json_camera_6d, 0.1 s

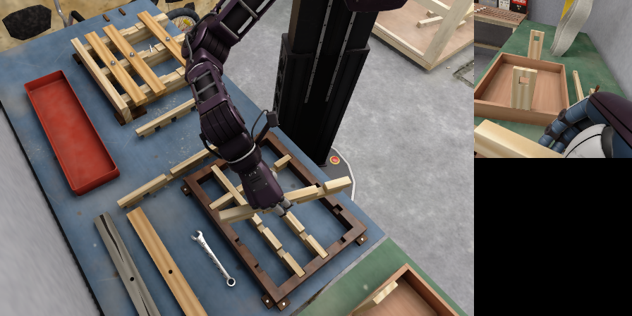R 90 81 692, 43 37 82, 30 80 -52, 13, tips 13 25 105, 20 51 105, 5 51 105, -8 36 47, -18 35 43. Base. Camera 875, 1 -55 -84
{"arm": {"position": [0.090, 0.081, 0.692], "rotation": [0.853, -0.467, -0.231, 0.298, 0.801, -0.520], "gripper": 0.013, "thumb": [0.013, 0.025, 0.105], "index": [0.020, 0.051, 0.105], "middle": [0.005, 0.051, 0.105], "ring": [-0.008, 0.036, 0.047], "little": [-0.018, 0.035, 0.043]}, "base": [0.000, 0.000, 0.000]}

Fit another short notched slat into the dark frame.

{"arm": {"position": [0.135, 0.087, 0.696], "rotation": [0.764, -0.631, -0.134, 0.512, 0.720, -0.469], "gripper": 0.000, "thumb": [0.013, 0.038, 0.101], "index": [0.019, 0.046, 0.103], "middle": [0.005, 0.045, 0.102], "ring": [-0.008, 0.036, 0.046], "little": [-0.018, 0.035, 0.043]}, "base": [0.000, 0.000, 0.000]}
